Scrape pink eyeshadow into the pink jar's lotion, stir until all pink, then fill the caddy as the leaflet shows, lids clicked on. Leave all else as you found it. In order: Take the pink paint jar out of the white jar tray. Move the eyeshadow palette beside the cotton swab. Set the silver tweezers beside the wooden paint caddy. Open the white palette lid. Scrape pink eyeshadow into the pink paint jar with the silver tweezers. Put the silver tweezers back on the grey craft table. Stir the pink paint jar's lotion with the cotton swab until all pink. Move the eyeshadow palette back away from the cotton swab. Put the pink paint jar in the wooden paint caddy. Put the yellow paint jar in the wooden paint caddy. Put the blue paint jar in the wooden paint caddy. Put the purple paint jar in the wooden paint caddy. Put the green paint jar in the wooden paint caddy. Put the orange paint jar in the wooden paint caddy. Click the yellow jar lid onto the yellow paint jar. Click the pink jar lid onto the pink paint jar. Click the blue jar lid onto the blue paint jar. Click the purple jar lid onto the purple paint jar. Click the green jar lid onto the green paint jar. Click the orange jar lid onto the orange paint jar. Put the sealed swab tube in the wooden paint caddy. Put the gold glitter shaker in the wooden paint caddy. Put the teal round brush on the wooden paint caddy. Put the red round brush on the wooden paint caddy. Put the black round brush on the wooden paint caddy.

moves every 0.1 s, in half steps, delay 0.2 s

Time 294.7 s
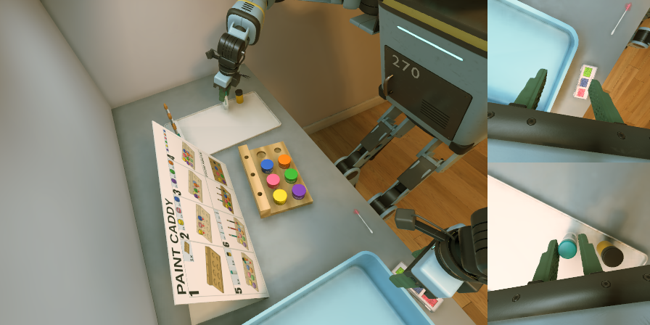C554 R467653446475596512543500590022e521578502 L564627281492599512580500560060e642592260

hold
R500500500500500500494
hold
hold
R500474500
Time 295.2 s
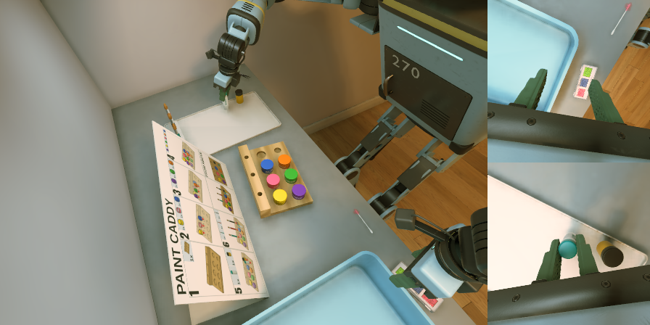C554 R467653446475596512543500590022e521578502 L564627281492599512580500560060e642592260

R504454494
R526464467500498500500e492482488
R549490437502492499500
R559498421502490499500
R560500419500490500500
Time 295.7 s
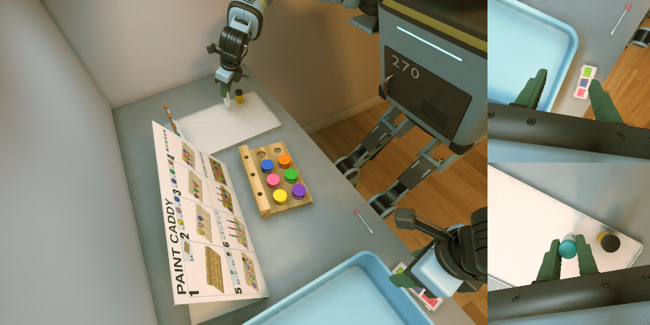C554 R471646441475596512542500591022e520576502 L564627282492599511580499560060e642592260

R559500421500490500500
R559500421499490498500e475498445
R561502420499490498500e475496441
R559502421500490500500e476498438
R560500423500490500500e478502433
